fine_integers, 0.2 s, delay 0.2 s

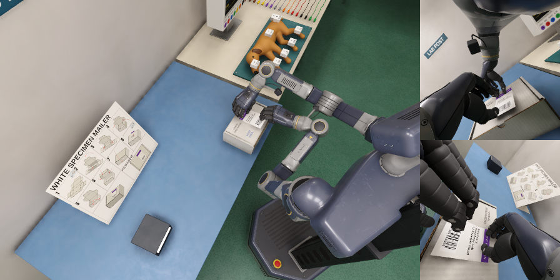R 571 61 897, 0 1 -100, -18 98 1, 21, tips 18 30 123, 21 66 125, 4 68 125, -13 70 121, -28 72 109. L 477 6 943, 52 31 -80, -71 -37 -60, 30, tips 15 -24 125, 21 -69 125, 4 -69 126, -13 -70 122, -27 -72 109. Base. Camera 44 566 1923, 42 -25 -88, -51 -86 0
57093,6057,89692,-2843,31249,163,2142,1812,3044,12345,2115,6561,12460,422,6812,12469,-1260,7014,12142,-2784,7154,10920,47719,588,94334,-21865,13048,-4070,3004,1475,-2397,12457,2053,-6932,12543,440,-6871,12559,-1264,-6960,12160,-2739,-7200,10946,0,0,0

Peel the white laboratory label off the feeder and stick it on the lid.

57210,5810,88595,-2844,31279,25,2821,1501,2591,12465,2126,6870,12550,424,6907,12514,-1262,7009,12144,-2776,7200,10919,47324,1772,94428,-21878,13055,-4068,4821,1475,-1197,12457,2053,-8132,12543,440,-8171,12559,-1264,-8210,12160,-2739,-8400,10946,8,-14,1
